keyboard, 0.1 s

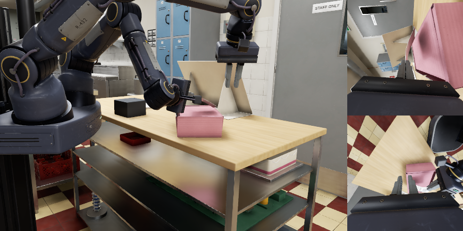R 177 63 796, 0 93 37, -100 0 -1, 16. L 60 122 942, 45 12 88, -21 98 -2, 0. Base. Camera 1103, 0 20 98, 100 -1 0

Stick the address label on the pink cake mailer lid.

R> a3 f5 w15 L> a2 f9 z2
